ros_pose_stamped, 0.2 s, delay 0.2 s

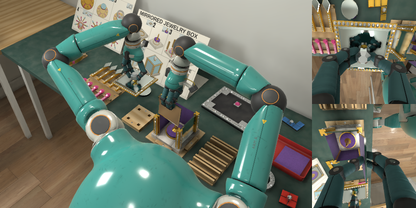R 345 164 1012, -15 9 -98, -99 -1 15, 0, tips 0 -7 144, 12 8 146, -12 8 146. L 397 387 994, 0 0 -100, -1 -100 0, 22, tips 0 19 144, 12 -19 146, -12 -20 146. Base. Camera -300 -313 1798, 54 46 -70, 64 -77 0
right_pose: {position: {x: 0.3447, y: 0.1644, z: 1.0119}, orientation: {x: 0.704, y: -0.705, z: -0.085, w: 0.023}}
right_gripper: {position: 0.0000}
right_thumb: {thumb_x: 0.0000, thumb_y: -0.0066, thumb_z: 0.1442}
right_index: {index_x: 0.0115, index_y: 0.0081, index_z: 0.1456}
right_middle: {middle_x: -0.0115, middle_y: 0.0077, middle_z: 0.1464}
left_pose: {position: {x: 0.3969, y: 0.3873, z: 0.9940}, orientation: {x: -1.000, y: 0.004, z: 0.002, w: 0.001}}
left_gripper: {position: 0.0219}
left_thumb: {thumb_x: 0.0000, thumb_y: 0.0195, thumb_z: 0.1445}
left_index: {index_x: 0.0115, index_y: -0.0191, index_z: 0.1461}
left_middle: {middle_x: -0.0115, middle_y: -0.0199, middle_z: 0.1461}
base: {forward: 0.0000, left: 0.0000, turn_left: 0.000}

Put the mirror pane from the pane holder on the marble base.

right_pose: {position: {x: 0.3410, y: 0.1635, z: 1.0049}, orientation: {x: 0.710, y: -0.699, z: -0.085, w: 0.024}}
right_thumb: {thumb_x: 0.0000, thumb_y: 0.0212, thumb_z: 0.1259}
right_index: {index_x: 0.0115, index_y: -0.0141, index_z: 0.1334}
right_middle: {middle_x: -0.0115, middle_y: -0.0167, middle_z: 0.1329}
left_pose: {position: {x: 0.3967, y: 0.3872, z: 0.9948}, orientation: {x: -1.000, y: 0.004, z: 0.001, w: 0.001}}
left_gripper: {position: 0.0069}
left_thumb: {thumb_x: 0.0000, thumb_y: -0.0087, thumb_z: 0.1305}
left_index: {index_x: 0.0115, index_y: 0.0058, index_z: 0.1351}
left_middle: {middle_x: -0.0115, middle_y: 0.0059, middle_z: 0.1343}
base: {forward: -0.0002, left: 0.0001, turn_left: 0.000}
